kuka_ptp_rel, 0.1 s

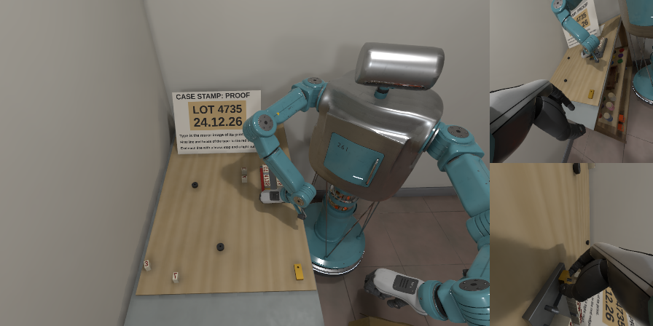R joints 102 10 -130 101 -94 104 -55, 377 -211 38, -49 -45 -75, 68 -73 0, 10, tips 15 29 124, 16 62 125, 6 45 63. L joints 97 36 -64 53 108 -96 -65, 586 259 261, -2 2 -100, -6 100 2, 21, tips 15 -22 125, 15 -72 126, 7 -43 74. Torso joints 277. Base. Camera 940 154 925, -53 -46 -72, -64 76 -1

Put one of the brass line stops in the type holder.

R: PTP_REL {A1 -0.11, A2 0.14, A3 0.00, A4 0.17, A5 -0.17, A6 -0.23, A7 0.48}
R: GRIP(0.0)
R: SET_thumb({thumb_x 0.0, thumb_y -1.5, thumb_z 0.6})
R: SET_index({index_x -0.5, index_y 1.8, index_z 0.8})
L: PTP_REL {A1 0.00, A2 -0.01, A3 0.00, A4 -0.05, A5 0.00, A6 -0.01, A7 -0.03}
L: GRIP(20.7)
